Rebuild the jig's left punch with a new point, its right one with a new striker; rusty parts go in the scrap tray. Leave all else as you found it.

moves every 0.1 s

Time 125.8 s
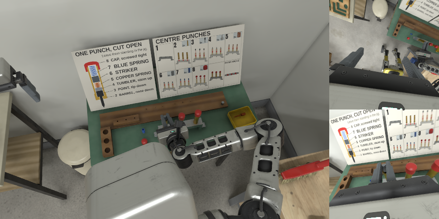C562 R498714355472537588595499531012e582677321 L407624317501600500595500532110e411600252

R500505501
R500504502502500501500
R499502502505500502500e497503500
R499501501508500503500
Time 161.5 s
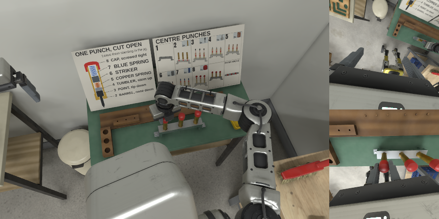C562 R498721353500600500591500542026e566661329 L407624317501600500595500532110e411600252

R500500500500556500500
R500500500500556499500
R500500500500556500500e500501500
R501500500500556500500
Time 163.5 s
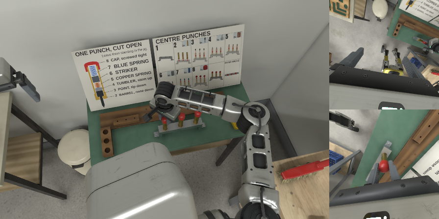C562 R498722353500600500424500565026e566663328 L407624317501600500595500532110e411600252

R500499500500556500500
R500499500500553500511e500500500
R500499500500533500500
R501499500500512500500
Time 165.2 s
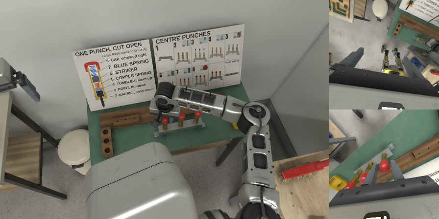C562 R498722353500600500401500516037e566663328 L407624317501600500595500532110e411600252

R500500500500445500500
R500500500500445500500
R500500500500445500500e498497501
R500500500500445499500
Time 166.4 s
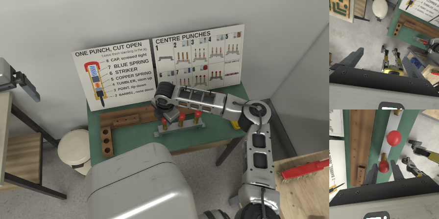C562 R498722353500600500574500433037e566661329 L407624317501600500595500532110e411600252

R500500500500444500500
R500500500500445500500e500497500
R500500500500445500500
R500500500500445500500
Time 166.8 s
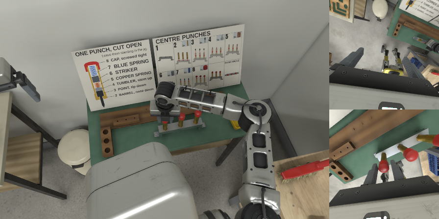C562 R498722353500600500600500509037e566660329 L407624317501600500595500532110e411600252

R500500500500445500500
R500500500500448500500e501496500
R500500500500467500500
hold
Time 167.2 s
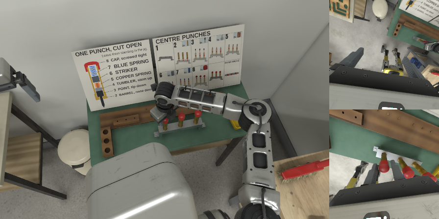C562 R498722353500600500571500570037e566659329 L407624317501600500595499532110e411600252

hold
R500500500500500500463
hold
hold
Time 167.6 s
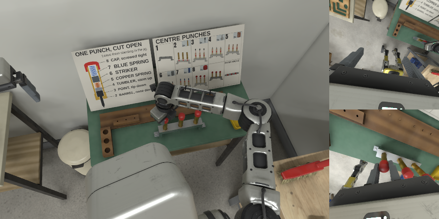C562 R498722353500600500570500571026e566659329 L407624317501600500595500532110e411600252

hold
R500500500500504500500
R500500500500523500500
R500500500500544500500
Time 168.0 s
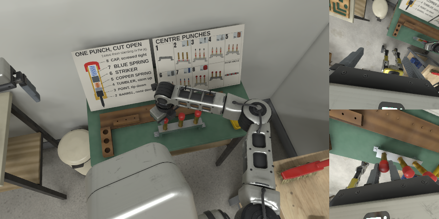C562 R498722353500600500580500561026e566660329 L407624317501600500595500532110e411600252

R500500500500553500500
R500500500500555500500
R500500500501556500500e500499500
R500500500501556500500
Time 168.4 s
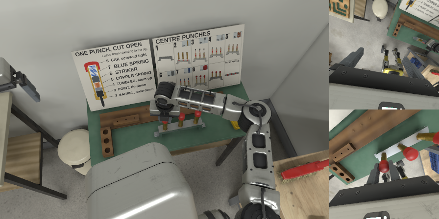C562 R498722353500600500600500495026e566661329 L407624317501600500595500532110e411600252

R500500500500555500500
R501500500500555500500
R501500500500555500500e501498500
R501500500500556500500
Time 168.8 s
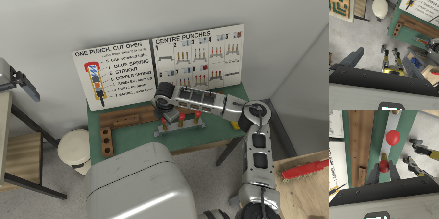C562 R498722353500600500564500423026e566661329 L407624317501600500595499532110e411600252

R501500500500556500500
R501500500500556499500
R500500500500555499500
R500500500500555500500e500498500
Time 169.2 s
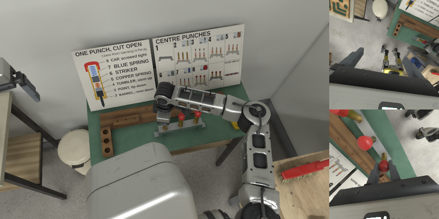C562 R498722353500600500477500403026e566662329 L407624317501600500595499532110e411600252

R501500500500556500500
R501500500500556500500
R500500499500556500500
R500500499500556500500
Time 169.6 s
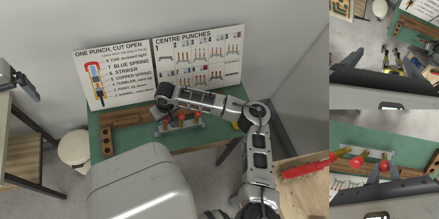C562 R498722353500600500419500442027e566662328 L407624317501600500595500532110e411600252

R500500500500556500500e500500500
R500500501500557500500
R500500500500557500500
R500500500500557500500
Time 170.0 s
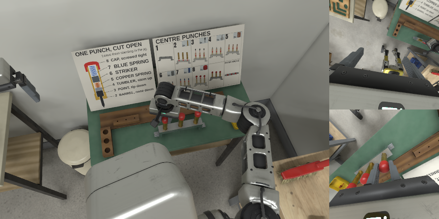C562 R498722353500600500405500530026e566663328 L407624317501600500595499532110e411600252

R501500500500557500500e500500500
R501500500500556500500
R501500500500557500500
R501500500500553500500
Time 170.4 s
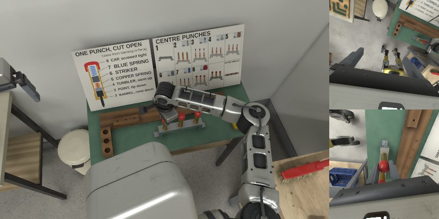C562 R498722353500600500448500585027e566664328 L407624317501600500595500532110e411600252

R500500499500533500500
R500500499500513500500
R500500499500503500500
hold
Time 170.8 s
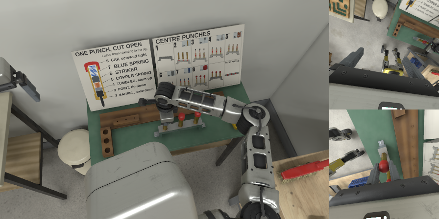C562 R498722353500600500485500599026e566665328 L407624317501600500595500532110e411600252

R500500499500501500514
hold
hold
hold
R500499501
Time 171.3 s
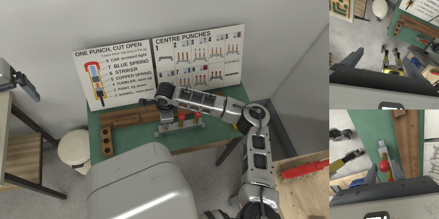C562 R498722353500600500486500599040e566665328 L407624317501600500595500532110e411600252

R500496501e500494501
R500491500
R500484500
R500479500
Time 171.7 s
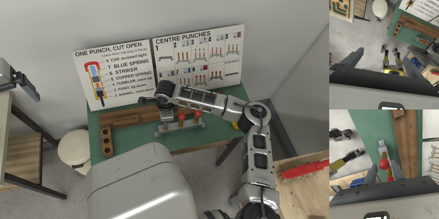C562 R498718353500600500486500599040e566662328 L407624317501600500595499532110e411600252

R500482500
R500488500
R500494500
hold
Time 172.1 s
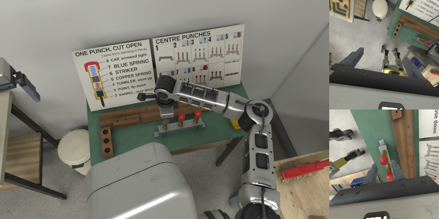C562 R498712353500600500486500599040e566660329 L407624317501600500595500532110e411600252

hold
hold
R505500501500501500504
R513500503500503500500
R525500505500505500500
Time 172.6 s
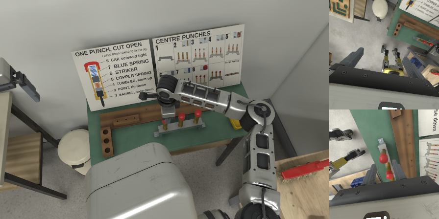C562 R501712354500600500488500599044e568660328 L407624317501600500595499532110e411600252

R536500507500507500500
R542500509500509500500
R543500509500509500500e531496489
R543500509500509499500
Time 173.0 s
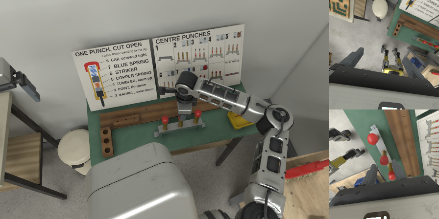C562 R515712357500600501499499600044e582660324 L407624317501600500595499532110e411600252

R541500509500509500500
R532500507499507500500
R522500504499504500500
R511500502500502500500
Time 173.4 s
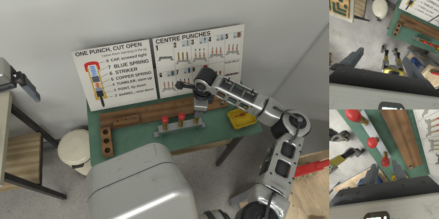C562 R532712361500600500510500599044e591659320 L407624317501600500595500532110e411600252

R503500501
hold
hold
R500506501500500499494
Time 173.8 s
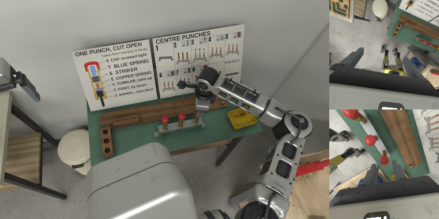C562 R532712361500600500511500599043e592660319 L407624317501600500595500532110e411600252

R500512501
R500517500500500500500
R500518500
R500514500
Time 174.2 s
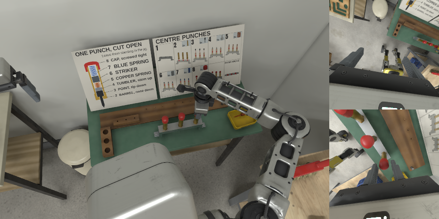C562 R532719361500600500511500599038e591662319 L407624317501600500595500532110e411600252

R500509500
R500505500
R500502500
hold
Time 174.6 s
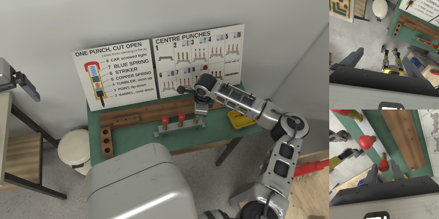C562 R533721361500600500511500599038e591663319 L407624317501600500595500532110e411600252

R500500500500500500462
hold
hold
hold
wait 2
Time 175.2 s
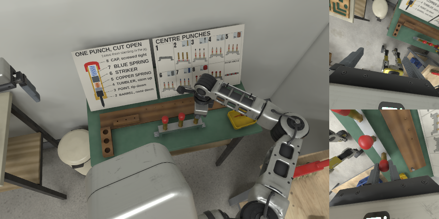C562 R532721361500600500511500599026e591663319 L407624317501600500595500532110e411600252

R500500500500477500500
R500500500500454500500e499496501
R500500500500445500500
R500500500500444500500
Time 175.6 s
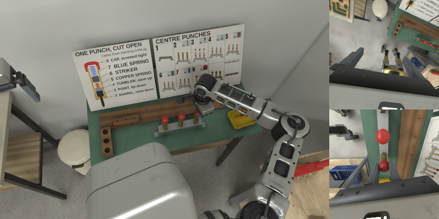C562 R532721361500600500450500586026e591662319 L407624317501600500595500532110e411600252

R500500500500443500500
R500500500500443500500
R500500500500444499500e499496501
R500500501500444499500
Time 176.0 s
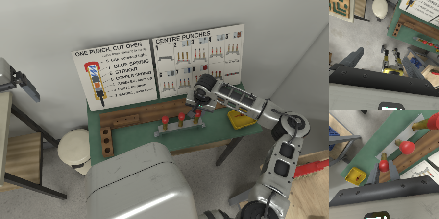C562 R532721361500600500402500520026e591662319 L407624317501600500595500532110e411600252

R500500501500444500500
R501500501500444500500
R500500500500444499500
R500500500500444499500e499496501
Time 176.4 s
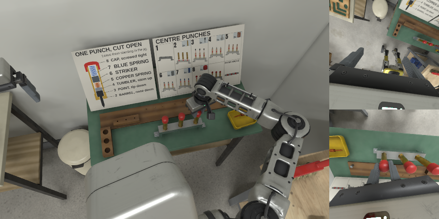C562 R532721361500600500419500441026e591662319 L407624317501600500595500532110e411600252

R500500500500444500500
R500500501500444500500
R500500501500444500500
R500500500501444500500
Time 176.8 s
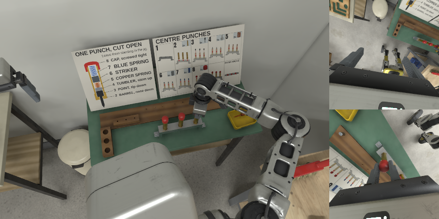C562 R532721361500600499489499401026e591661320 L407624317501600500595499532110e411600252

R500500500501444500500e499497501
R500500501500444500500
R500500501500444500500
R500500500501443500500
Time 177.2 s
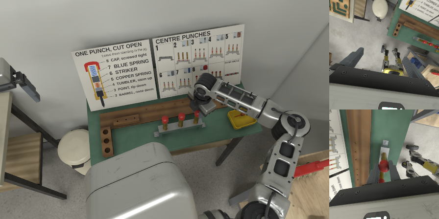C562 R532721361500600499558499418026e591661320 L407624317501600500595500532110e411600252

R500500500501443500500e502497499
R500500500501444500500
R500500500500444500500
R500501500500444500500
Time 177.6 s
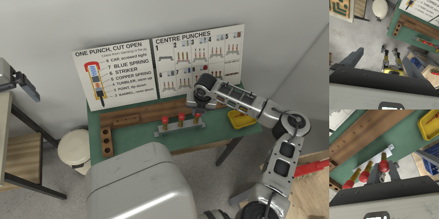C562 R532721361500600500600500499026e591660320 L407624317501600500595499532110e411600252

R500501500500444500500e499498501
R500501500500448500511
R500501500500467500500
hold
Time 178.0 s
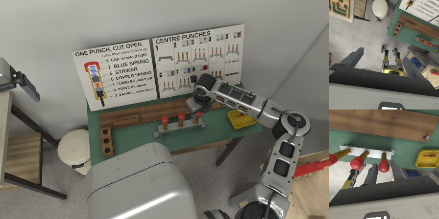C562 R532721361500600500583500556037e591660320 L407624317501600500595500532110e411600252

R500500500500498500500
hold
hold
R500499500
R500498500500504500500
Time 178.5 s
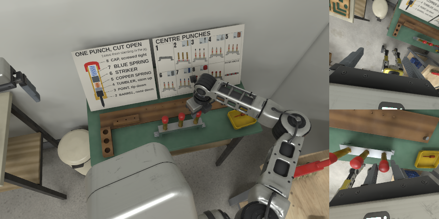C562 R532721361501600500583500556037e591660320 L407624317501600500595500532110e411600252

R500498500500523500500
R500500500500544500500
R500501500500554500500e500499500
R500500500501556500500
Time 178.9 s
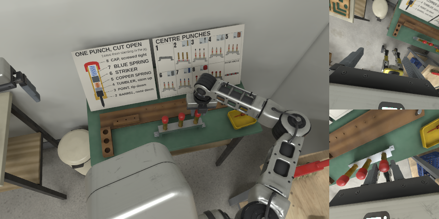C562 R532721361500600500600500506037e591660320 L407624317501600500595500532110e411600252

R500499500501556500500
R500500500500556500500
R500500501500557500500e500499500
R500500500500556500500
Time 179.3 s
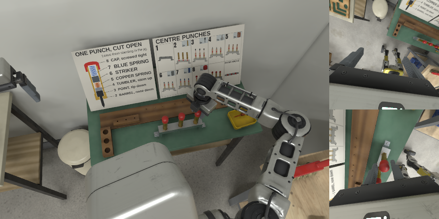C562 R532720361500600500563500422037e591660320 L407624317501600500595500532110e411600252

R500500500500556500500
R500501500500556500500
R500500500500556500500e500500500
R500500500500556500500
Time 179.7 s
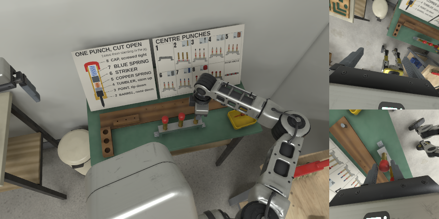C562 R532721361500600500485500401037e591661320 L407624317501600500595500532110e411600252

R500500500501556500500
R500500500500556500500
R500500500500556500500e500500500
R500500500500556500500
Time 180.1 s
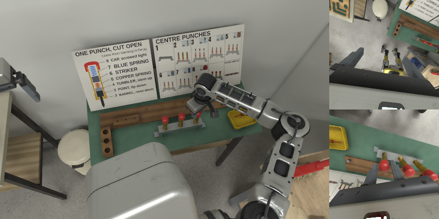C562 R532721361501600500423500436037e591661320 L407624317501600500595500532110e411600252

R500500500500556500500
R500500500500556500500e500500500
R500500500501556500500
R500500500501556500500
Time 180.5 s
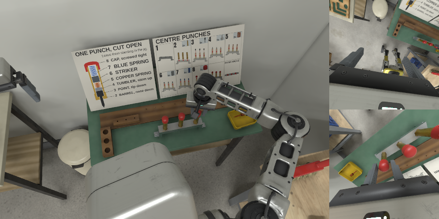C562 R532720361501600500403500524037e591662320 L407624317501600500595500532110e411600252

R500500500500557500500e500500500
R500500500500557501500
R500500500500556501500
R500500500500556500500
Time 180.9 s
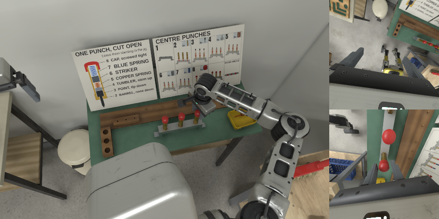C562 R532721361500600500453500588037e591662319 L407624317501600500595500532110e411600252

R500500500500556500500e500499500
R500500500500552500500
R500500500500533500500
R500500500500512500500
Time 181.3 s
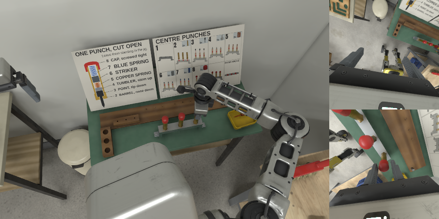C562 R532721361500600500512500599037e591662319 L407624317501600500595500532110e411600252

hold
R500500500500500500463
hold
hold
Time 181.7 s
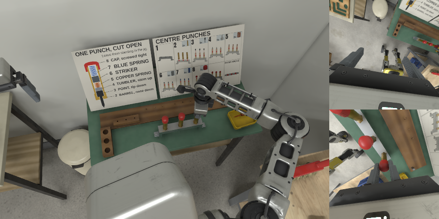C562 R532720361500600500512500599026e591662319 L407624317501600500595500532110e411600252

hold
R500500500500496500500
R500500500500476500500
R500500500500456500500
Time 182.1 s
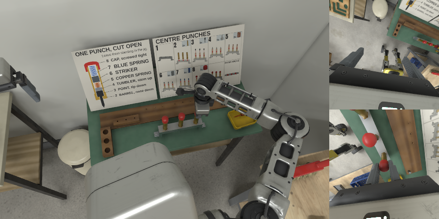C562 R532720361500600500489500599026e591662319 L407624317501600500595500532110e411600252

R500500500500446500500e499497501
R500500500500444500500
R500500500500444500500
R500500500500444500500
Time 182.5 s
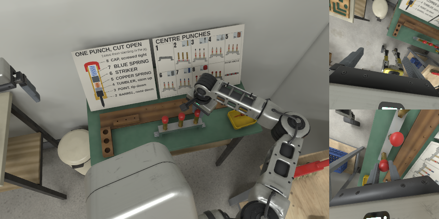C562 R532720361500600500426500567026e591662319 L407624317501600500595500532110e411600252

R500500500500444499500e499498501
R500500500500444499500
R501501500500443500500
R501501500500443500500e499497501
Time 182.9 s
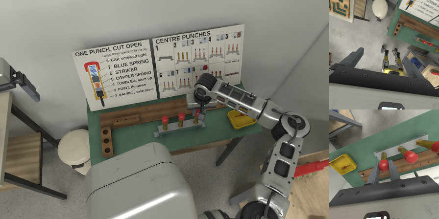C562 R532720361499600500402499479026e591662319 L407624317501600500595499532110e411600252

R500501500500444499500
R500501500500444499500
R500501500500444499500
R501501500500444500500
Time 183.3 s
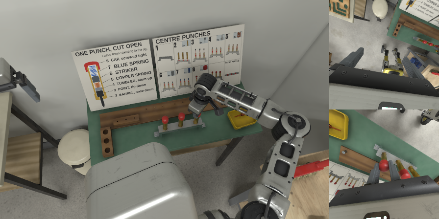C562 R532720361500600500449500414026e591661320 L407624317501600500595500532110e411600252

R501501501500444500500e499497501
R500501501500444499500
R500501500501444499500
R500501500501444500500
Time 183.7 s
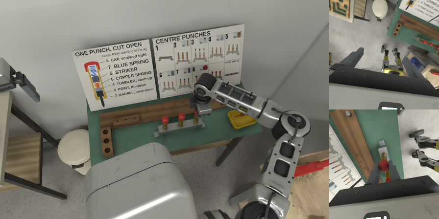C562 R532720361500600500530500405026e591660320 L407624317501600500595499532110e411600252

R500501501500444500500
R500501501500443500500e499497501
R500501500500443500500
R500501500500444500500
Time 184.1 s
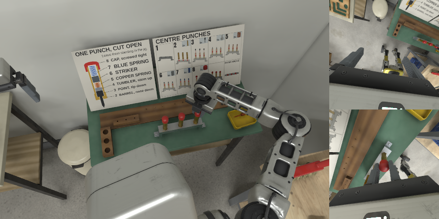C562 R532720361500600500591499458026e591660320 L407624317501600500595499532110e411600252

R500501500500444500500
R500501500500444500500
R500501500500444500500e499497501
R500501500500447500511
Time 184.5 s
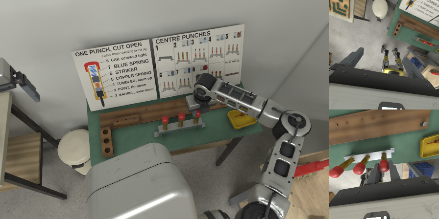C562 R532720361500600500596500529026e591660320 L407624317501600500595499532110e411600252

R500501500500467500500
R500501500500488500500
R500500501
hold
hold
